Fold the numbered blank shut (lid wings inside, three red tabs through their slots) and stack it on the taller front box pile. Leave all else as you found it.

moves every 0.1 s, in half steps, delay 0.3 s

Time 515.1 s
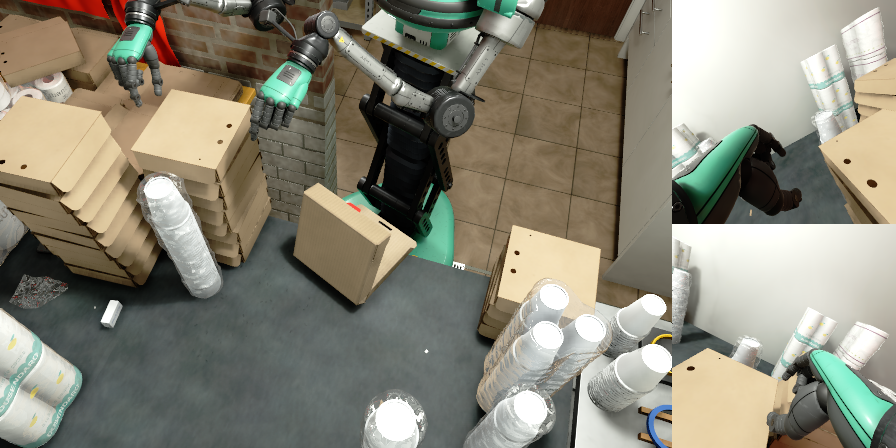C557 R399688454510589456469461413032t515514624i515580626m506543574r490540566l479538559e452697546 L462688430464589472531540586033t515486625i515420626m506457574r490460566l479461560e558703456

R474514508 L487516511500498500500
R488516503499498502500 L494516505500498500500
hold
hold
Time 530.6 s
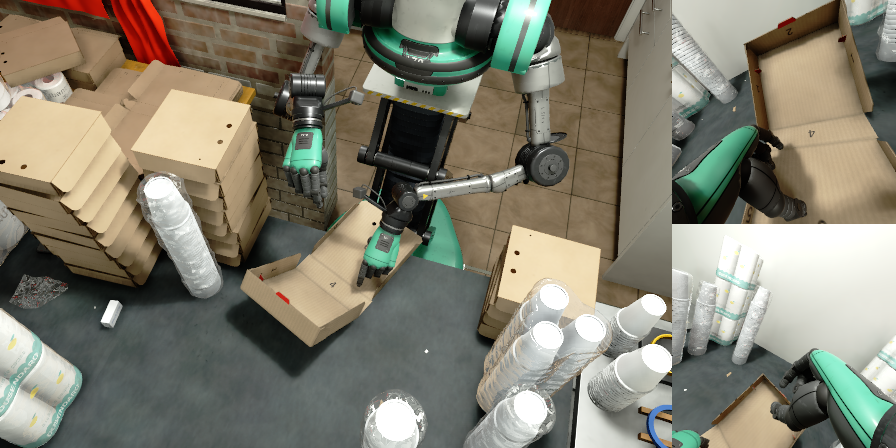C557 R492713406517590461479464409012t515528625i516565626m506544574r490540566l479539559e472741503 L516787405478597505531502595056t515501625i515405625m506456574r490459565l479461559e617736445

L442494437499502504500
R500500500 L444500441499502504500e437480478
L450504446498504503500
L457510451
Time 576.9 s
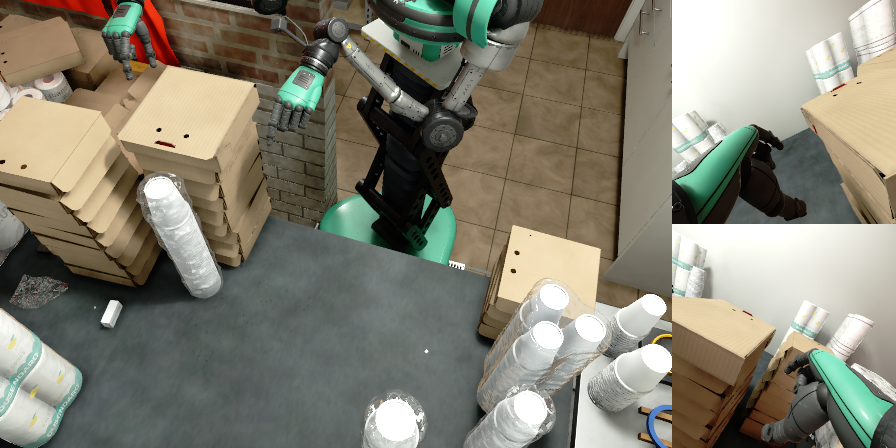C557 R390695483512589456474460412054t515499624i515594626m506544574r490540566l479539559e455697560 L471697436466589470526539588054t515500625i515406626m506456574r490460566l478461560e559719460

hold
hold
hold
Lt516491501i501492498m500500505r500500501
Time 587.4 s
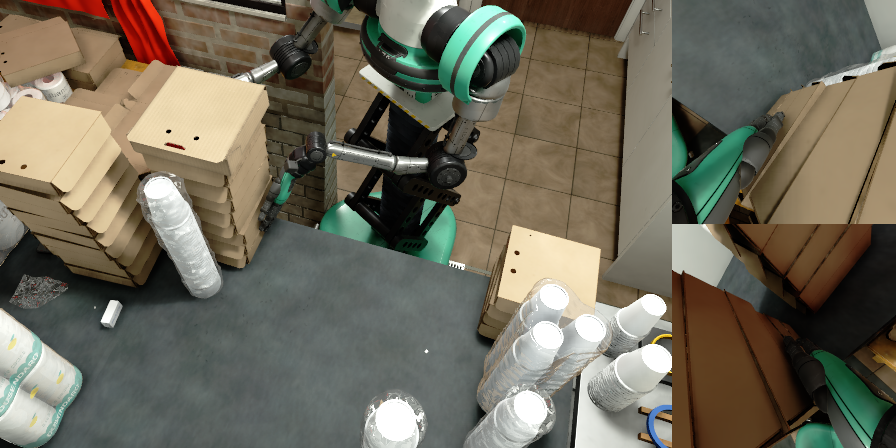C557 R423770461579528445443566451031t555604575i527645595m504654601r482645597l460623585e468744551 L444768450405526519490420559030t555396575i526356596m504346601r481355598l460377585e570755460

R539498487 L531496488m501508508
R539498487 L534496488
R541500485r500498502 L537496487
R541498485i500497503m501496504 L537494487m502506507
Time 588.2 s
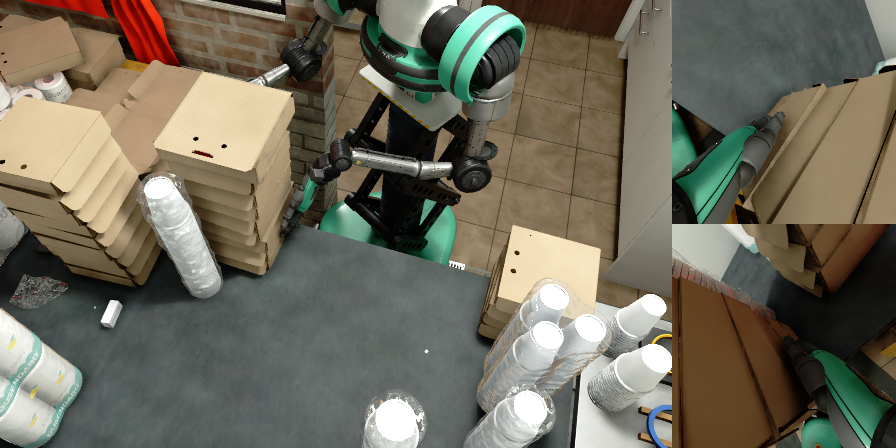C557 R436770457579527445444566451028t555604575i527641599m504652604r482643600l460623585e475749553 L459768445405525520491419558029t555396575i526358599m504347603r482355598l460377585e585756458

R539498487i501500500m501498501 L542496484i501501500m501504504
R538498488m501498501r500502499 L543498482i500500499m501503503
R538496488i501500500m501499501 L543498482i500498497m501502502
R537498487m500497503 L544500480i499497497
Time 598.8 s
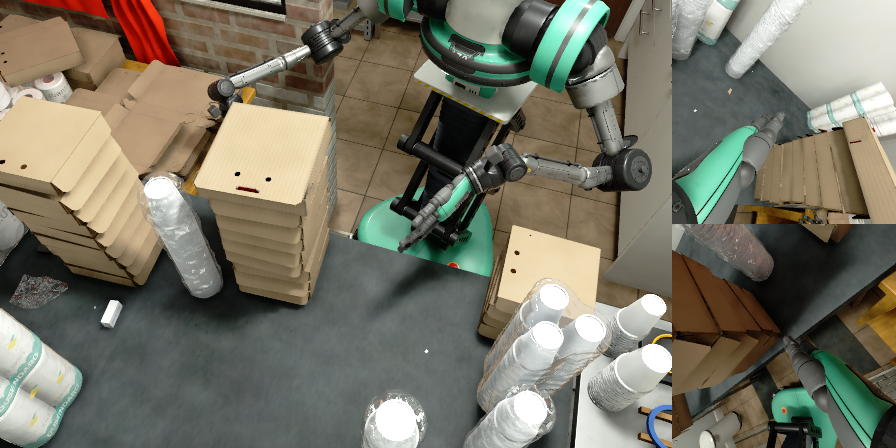C557 R457764473589533467456580460028t556604574i527643597m504650607r483642601l460622586e489735555 L533717409406515530521457588030t555396575i527357597m504347602r482355598l460377585e660733437

Rm500503496 Le487520515
Rm500503496 Le473540530
Rm500501499 Le463550540
Le458550544
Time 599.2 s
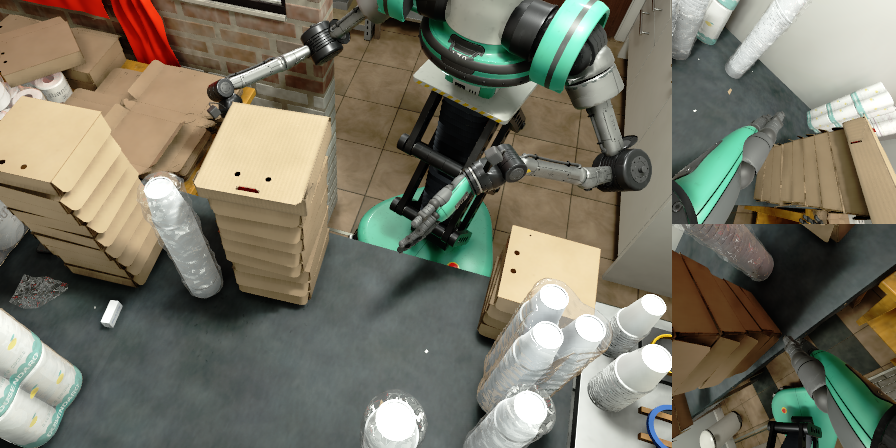C557 R457764473589533467456580460029t556604574i527643597m504653603r483642601l460622586e489735555 L534717409406515530521457588030t555396575i527357597m504347602r482355598l460377585e659734438

Le454546546
Le452540544
Le466526532
hold
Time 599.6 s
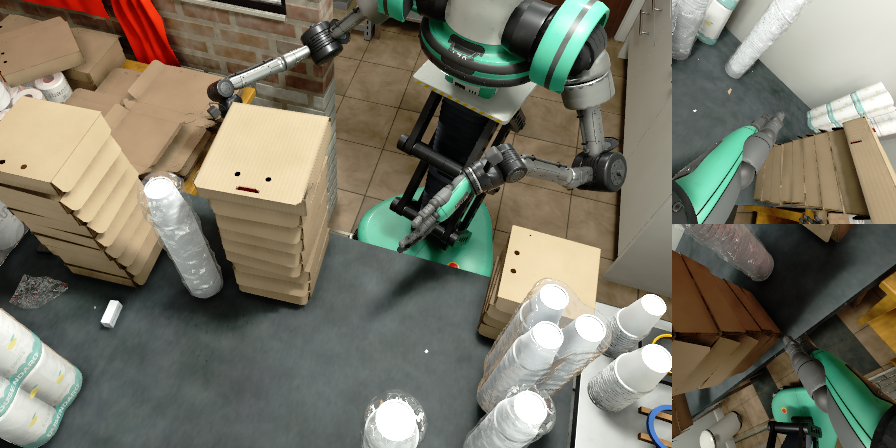C557 R457764473589533467456580460030t556604574i527643597m504654602r483642601l460622586e489735555 L533718409406515530521457588030t555396575i527357597m504347602r482355598l460377585e651744447

hold
hold
B498501501
B491505503
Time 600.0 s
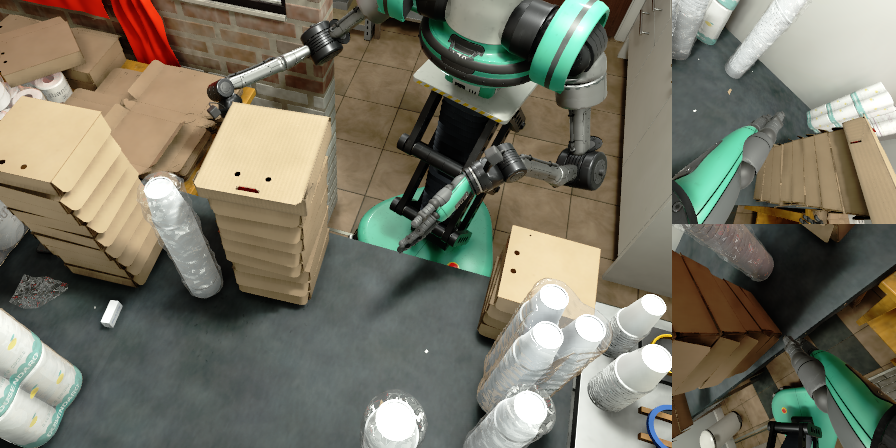C557 R457764473589533467456580460030t556604574i527643597m504654602r483643601l460622586e489735555 L533717408406515530521457588030t555396575i527357597m504347602r482355598l460377585e647748451

B479512506
B468519508
B461523511
R510492503 B458525512
B459524511
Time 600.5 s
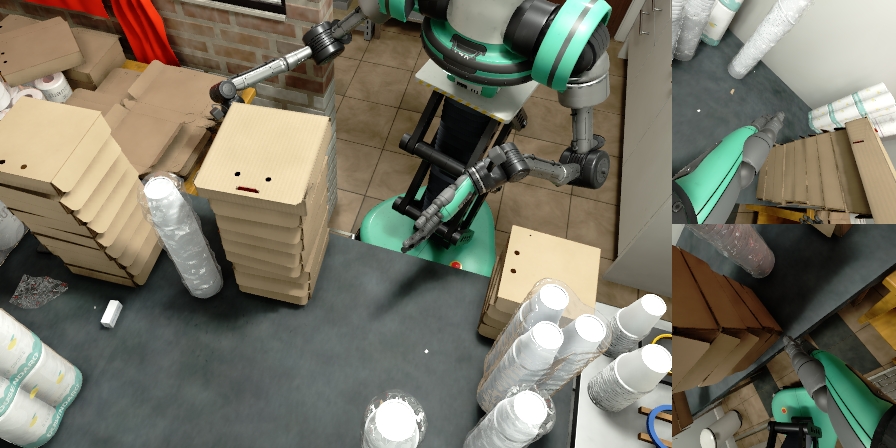C557 R462765473589532469457581460030t556604574i527643597m504654602r483643601l460622586e497735556 L539718410406516529520456588030t555396575i527357597m504347602r482355598l460377585e656748455

B463520507
B474514506
B488507504
B497504505
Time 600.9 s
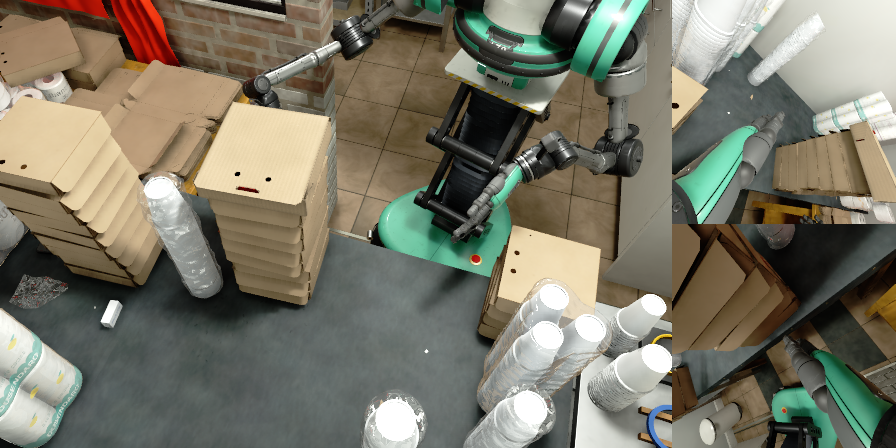C557 R487763476590534472457580458030t556604574i527643597m504654602r483643601l460622586e514734560 L566717415404514526518457588030t555396575i527357597m504347602r482355598l460377585e675748464

B497510513
B493520524
B487530533
B483536540
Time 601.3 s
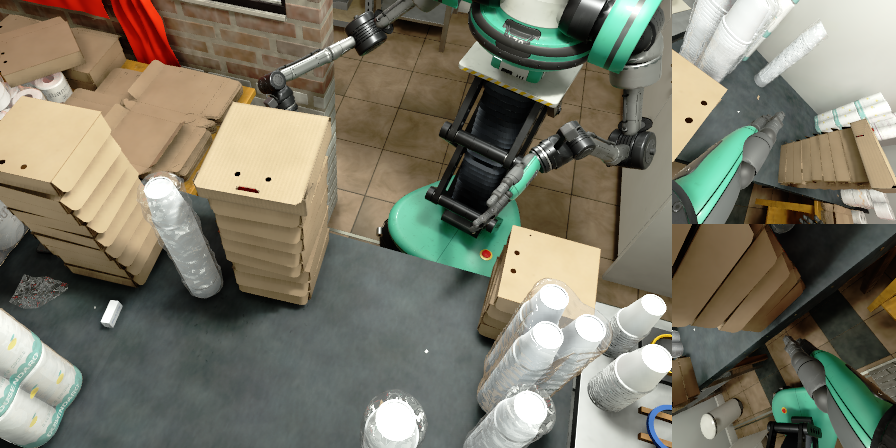C557 R490764478591532473458580457030t556604574i527643597m504654602r483643601l460622586e518734559 L570717418404515524516457589030t555396575i527357597m504347602r482355598l460377585e680748466

B480540545
B480541547
B481539546
R494506498500500500500 B483535542
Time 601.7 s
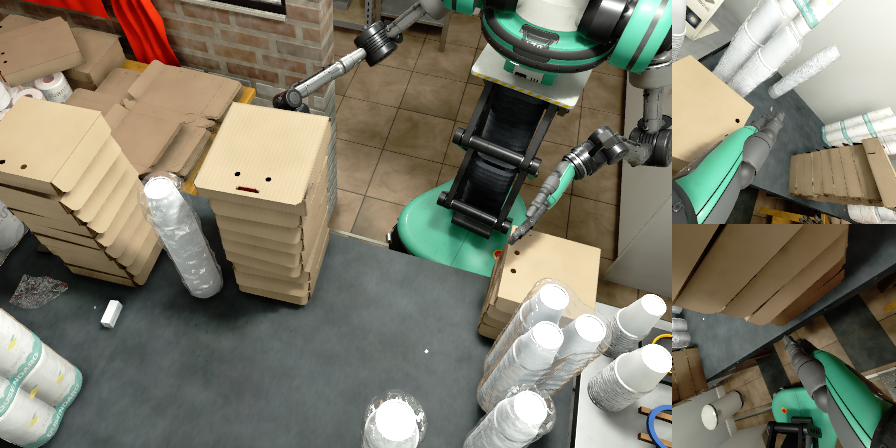C557 R511763462593533482463580453030t556604574i527643597m504654602r483643600l460622586e531734545 L597717411402515515507457590030t555396575i527357597m504347602r482355598l460377585e703748471

R494504498 B486529535
B488522528
B492513517
hold
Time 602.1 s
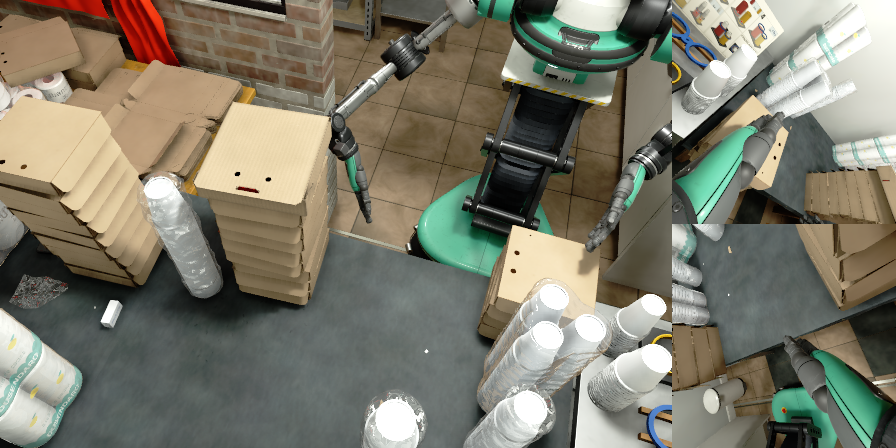C557 R538763447594533494469580449030t556604574i527643597m504654602r483643600l460622586e546734531 L630717407401515502496457590030t555396575i527357597m504347602r482355598l460377585e726748478

hold
hold
hold
hold
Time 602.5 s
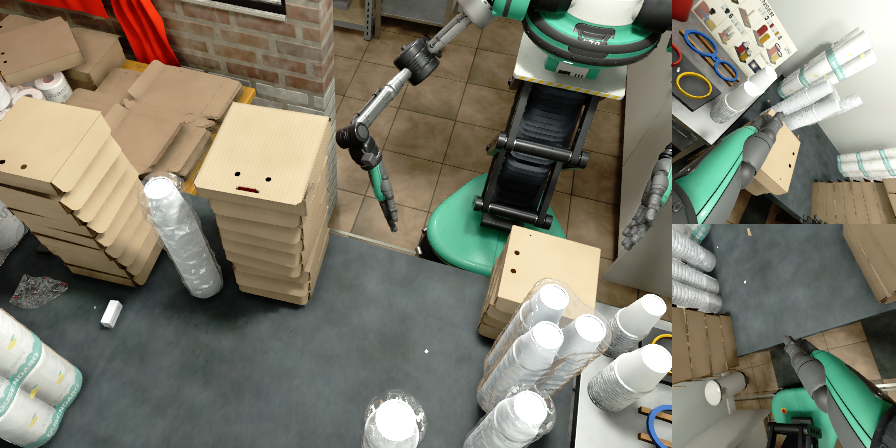C557 R548763443594533498471580448030t556604574i527643597m504654602r483643600l460622586e550734528 L641717407401515498492457590030t555396575i527357597m504347602r482355598l460377585e732748482

hold
hold
hold
hold
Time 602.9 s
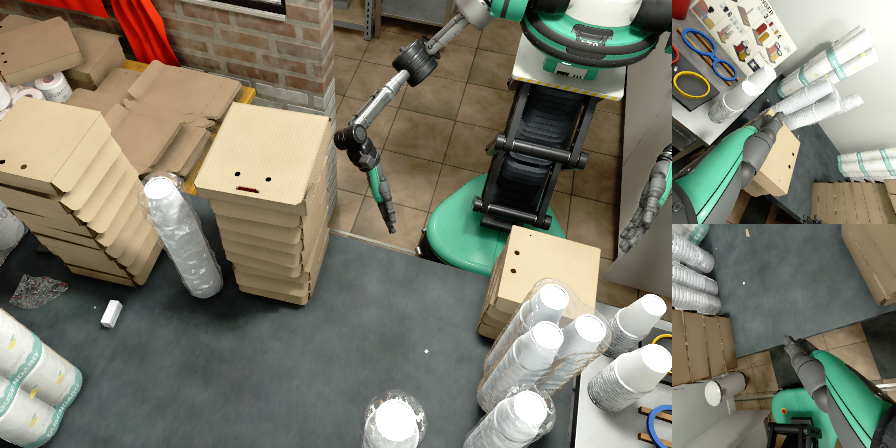C557 R547764443594533498471580448030t556604574i527643597m504654602r483643600l460622586e550734528 L640717407401515498492457590030t555396575i527357597m504347602r482355598l460377585e732748481

hold
R537510477490510500500 L501544496
R575514456479522502500 L503584492497500500500
R595518448473526500500 L504604491497498500500
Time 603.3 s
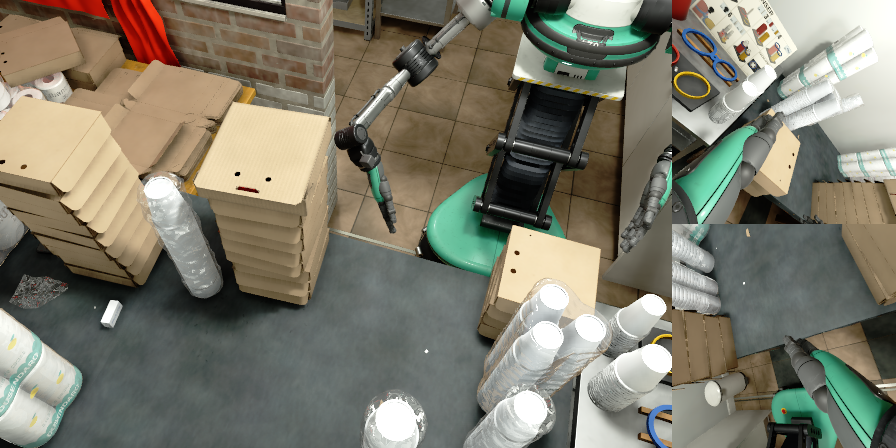C557 R547764443594533498471580448030t556604574i527643597m504654602r483643600l460622586e550734528 L640717407401515498492457590030t555396575i527357597m504347602r482355598l460377585e732748481

R594514447472526501500 L504604491
R592516446473528500500 L500606490499498502500
R592518446473528500500 L498604489
R594518447473528500500 L496604485498498499500
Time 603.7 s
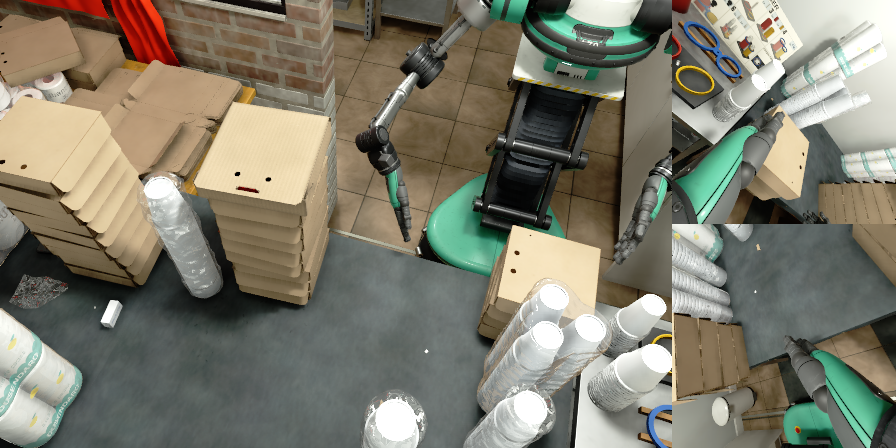C557 R562766434593532480462572441030t556604574i527643597m504654602r483643600l460622586e561744535 L641733405401514498492458591030t555396575i527357597m504347602r483355598l460377585e734750490

R594516447473526500500 L493600482498498499500
R588518448473526500500 L489592482e509496502
R581522450473526500500e570520527 L484580481e505496494
R572522453477518501500e533508519 L480566480e496500492
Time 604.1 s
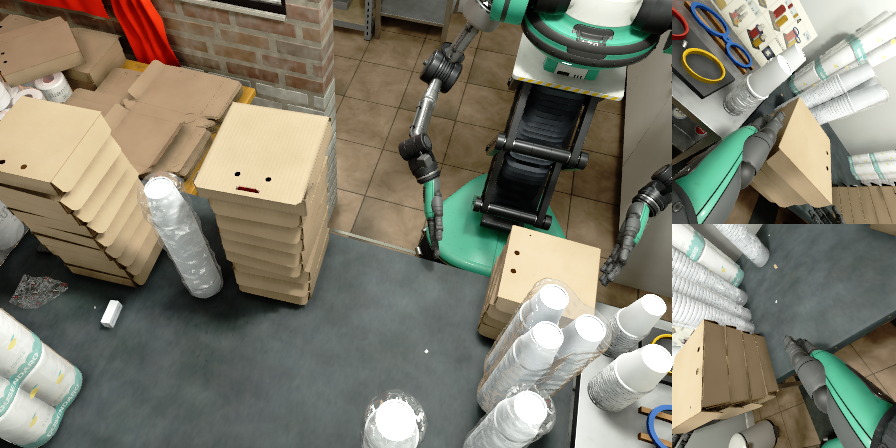C557 R582768422586526456450559437030t556604574i527643597m504654602r483643600l460622586e578753539 L641754403401514497492460591030t555396575i527357597m504347602r483355598l460377585e734750493

R562524456482510501500e506502505 L477554481e492502494
R550524460483504503500e501500496 L477540481e489502494
R539526464485502504500e508502493 L479530482
R522520477 L486518489
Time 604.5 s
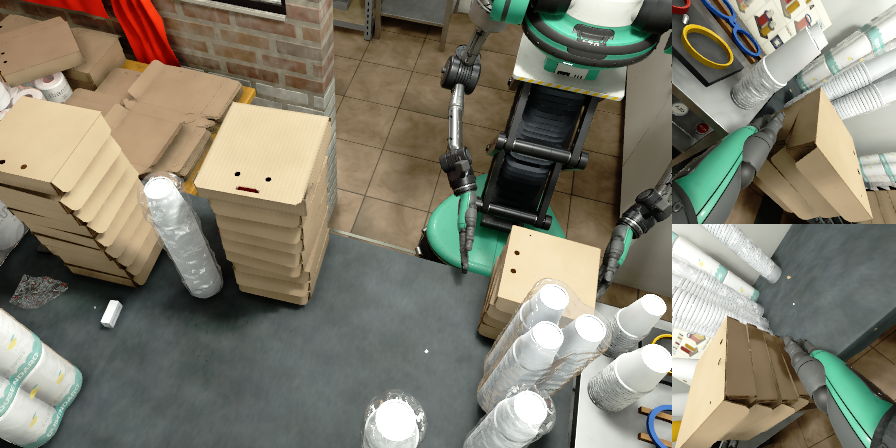C557 R599771412578517440440547436030t556604574i527643597m504654602r483643600l460622586e585755539 L638769399401513497492460591030t555396575i527357597m504347602r483355598l460377585e732750489

hold
R497504498 L497504498
hold
hold
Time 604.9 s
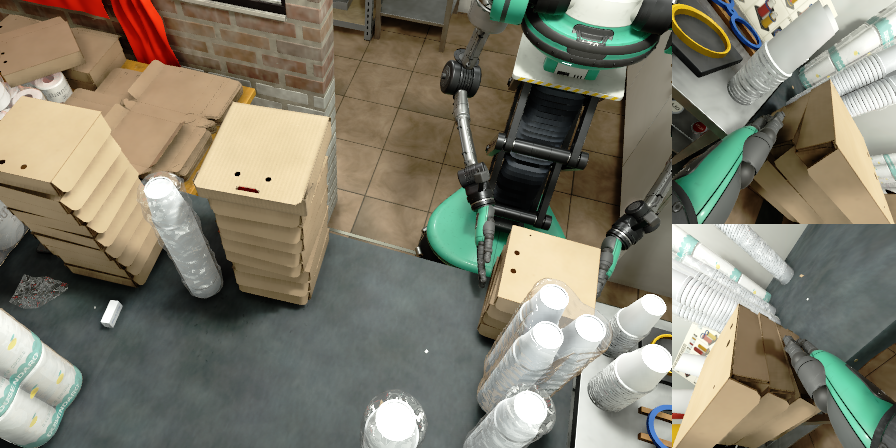C557 R606774406577514437438540433030t556604574i527643597m504654602r483643600l460622586e586755536 L634774397401514497491460591030t555396575i527357597m504347602r483355598l460377585e729750486

hold
R497506498
R495510496 L497508498
R494510495 L495508496
hold
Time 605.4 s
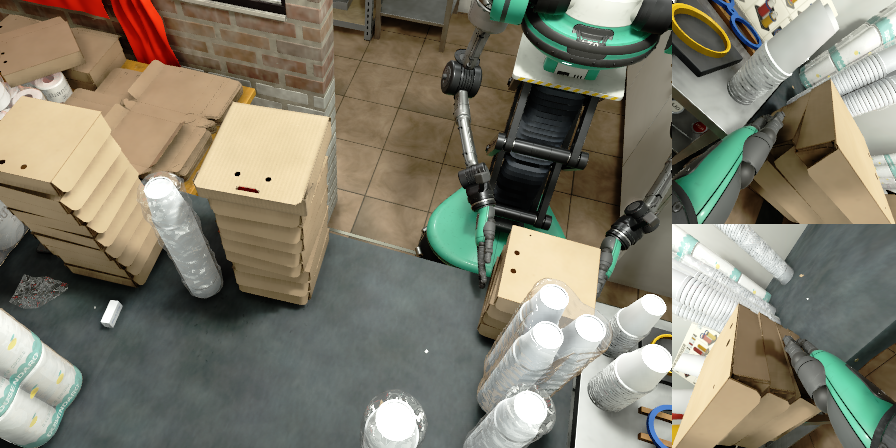C557 R606774406577514437438541433030t556604574i527643597m504654602r483643600l460622586e586755536 L634774397401514497491460591030t555396575i527357597m504347602r483355598l460377585e729750486

Rr499502497
hold
hold
R505504496 L493504500
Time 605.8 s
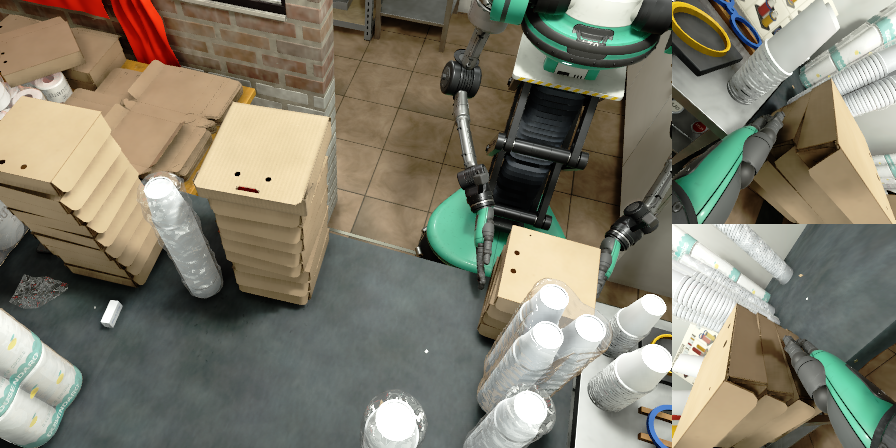C557 R606775406577514437438541433030t556604574i527643597m504654602r483643600l460622586e585755535 L634775396401514497491460591030t555396575i527357597m504347602r483355598l460377585e729750486

R514504495r500503497 L484506501
R520502493 L478506503
R520502493r500503496 L476504505
R518504493r500502497 L479504505
R515504493m500496504r500500499 L482504504
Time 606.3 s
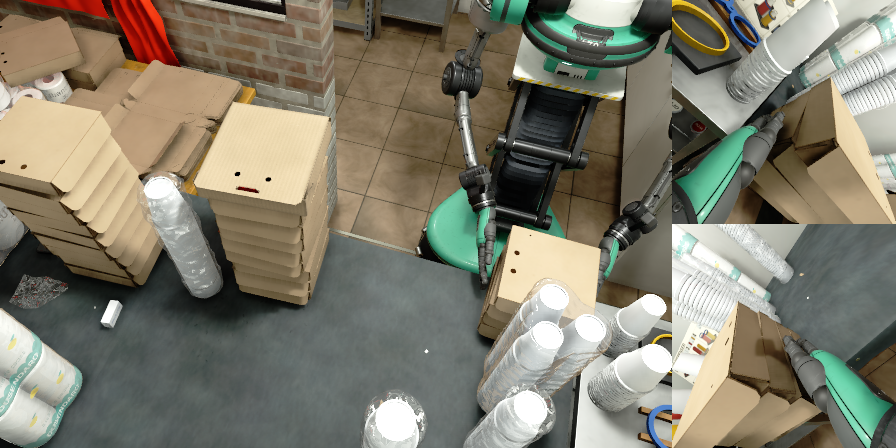C557 R608775405577514437438541433030t556604574i527643597m504654602r482644599l460622586e588755535 L632775397401514497491460591030t555396575i527357597m504347602r483355598l460377585e726751487

R511504496498498499500m501496504r500499501
Rm501496504r500497504 Lt500499500m500502502
Ri500498503 Lm500502503r500503503
R506504495i499497503r500496505 L488502503i500502503m500503503l500501502
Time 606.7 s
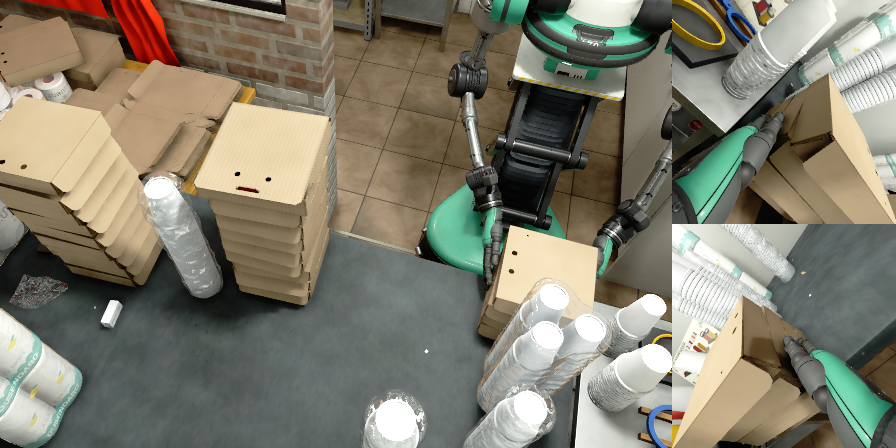C557 R611774405576514436437540434032t556604574i527645595m504657598r482647594l460623585e591756535 L630775398401515495490460591031t555396575i527355595m504345600r483353595l460376584e724753488

Ri499497504r500497504 Lt500500499m500503504r500503504
R508504496m502494507 L488504503t494498500l500502503
R508502496i499497504 L488502503t502501500i500501501r500504505l500503503
R508498496i499496504m502493508 L488498503t497499501i499502502l500504504
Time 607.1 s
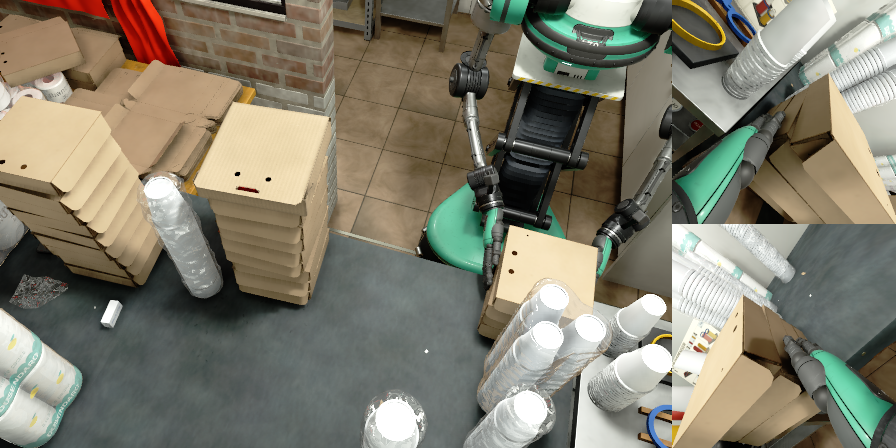C557 R611774404575514436436540434032t556604574i527645595m504657598r482647595l460623585e591756534 L630775398401515495489460591032t556396574i527355595m504345600r482354595l460376584e723753489

R509496494i499496504m502495506r499497503 L486496502t500500501m500504504
R511496496m502495506r499496504 L486494502t500500501m500504504r500503503l499501501
L486494505t501500500i500504504m500503503r500503503
Ri499496504m503494507r500494506 L486496505m500504504r500504504l500501501
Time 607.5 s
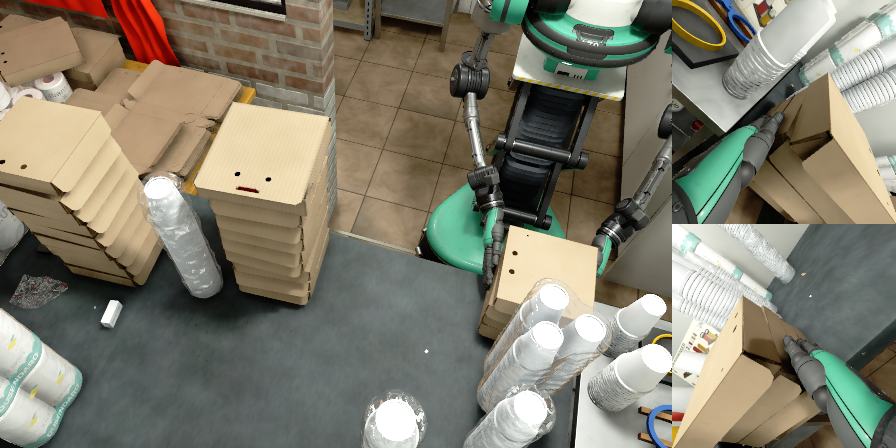C557 R610774404575515436436540434031t556604574i527644596m504656598r482647595l460623585e592756534 L630774398401515495489460591031t555396574i527355595m504345601r482354597l460377585e723753489

R510502497r500494506
Ri499496505m503494508r500494506 L486500502t502501500m501504505r501504505
Rm503493508r500494506 Lt501500500i501504505m501504505
Ri498496505m503492509 Lr501504505
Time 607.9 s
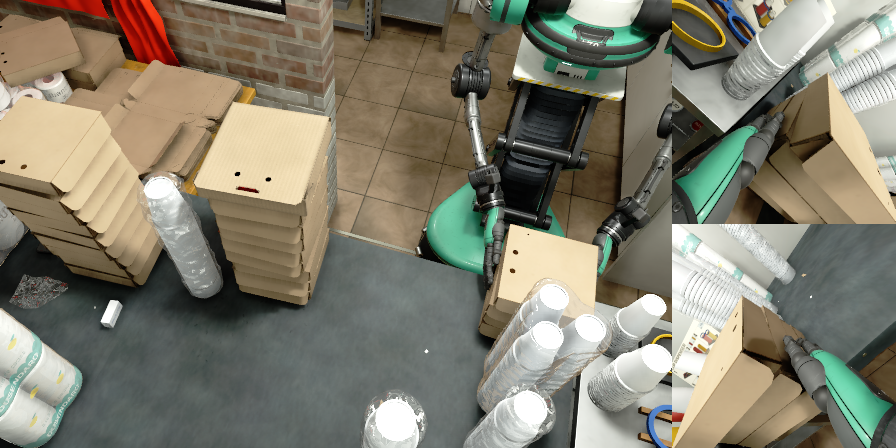C557 R611773404575515435436540434031t556604574i527644596m504656599r482646596l460623585e592756535 L630774398401516494488460591030t555396575i526356595m504346601r482354596l459377585e723753490

Rm503493508r500494506 Lr501505505
Rm503492508r500494506 Li501505505l501501501
Ri498497503m503492509 Lm501505505
B500499500
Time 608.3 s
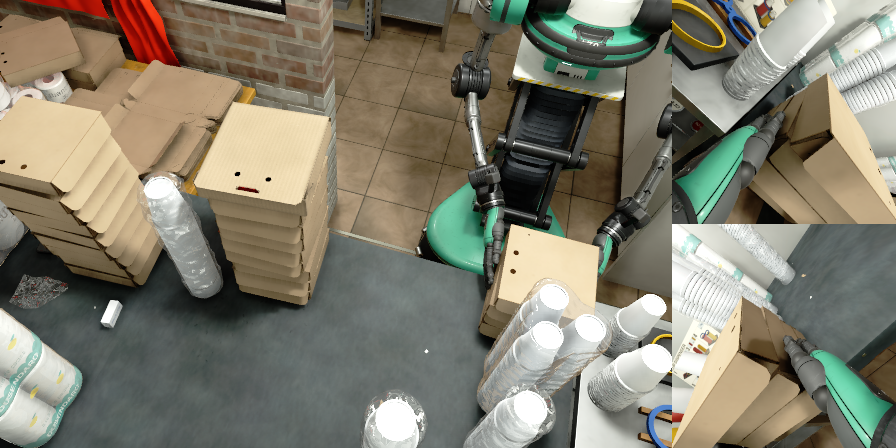C557 R610773404575515435435539435030t556604574i527643598m504655601r483645597l460623585e593756535 L630774397401516494488460591030t556396574i526356596m504346601r482355597l460377585e723753490

Rm503492508r499495506 Lr501504505 B500497500
Ri498498503m503493508 Li501505505m501504505l500501502 B500496500
Rr499494506 B500494500
Ri497498502m503492508r499495506 Li500505506r501505505 B500493500
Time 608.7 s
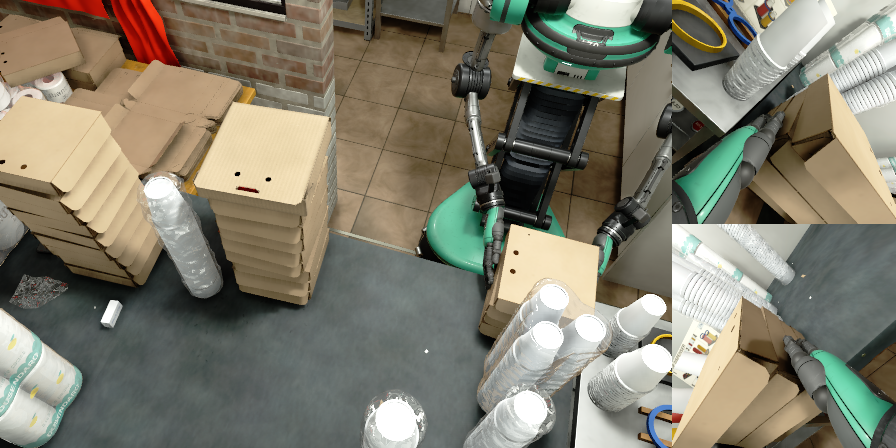C557 R610773405575515435435539435030t556604574i527643598m504654601r483644597l460623585e592756535 L630774397401516494488460591030t556396574i527357596m504347602r482355597l460377585e722753490

Ri497496504m503493507 Li500504505l500501500 B500492500
Lm501504504l500501501 B500491500
Ri497498502m503492508r499496505 Ll500501500 B500490500
Rm504492508 Lm501504504l500501501 B500490501
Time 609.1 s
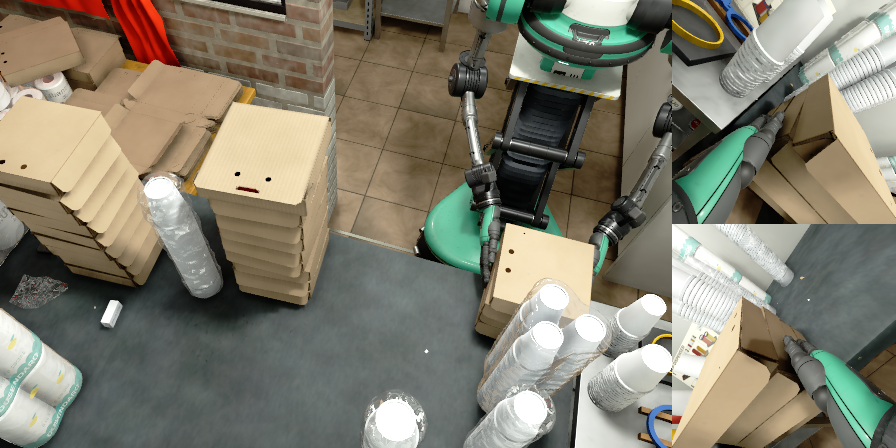C557 R607773406575515435435539435030t556604574i527643597m504654601r482645598l460623585e590756536 L627774398401516494488460591029t556396574i527357597m505346602r483355597l460377585e719753491

Rr500497504 B500490501
Rr500496505 Ll500502502 B500489500
Rm504491508r500496504 Li500504504 B500490500
B500491501
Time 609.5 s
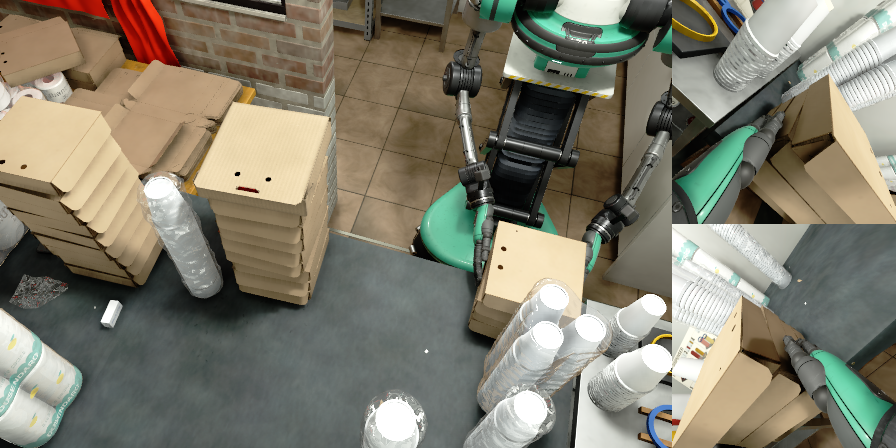C557 R603773407575515435435540435030t556604574i526644597m504654601r482645598l460623585e586756537 L623774400401516494488460591029t556396574i527357597m505347602r483355597l460377585e715753493

Ri498497503m504491509r500497503 Li500503503m500504505l500502502 B500492501
Rm504492508 Lr500505505l500502503 B500492500
Ri499498503 B500493500
Rm503492509r499496503 Lm500504504r500505506l500502502 B500494500
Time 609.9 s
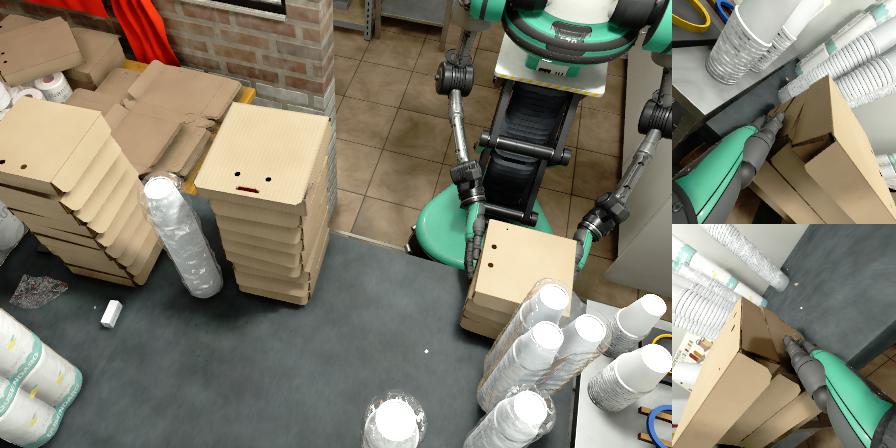C557 R599773408575515435436540435030t556604574i526643597m504653601r482645598l460623585e582756538 L619774401401516494488460591029t556396574i527357597m505347602r483355597l460378585e712753494

Ri499497503 Ll500501501 B500495500
Rm503490510 Lm501503503 B500496500
Rm503490510 Li501502503m501504504
Rr499497503 Lr501505505 B500499500
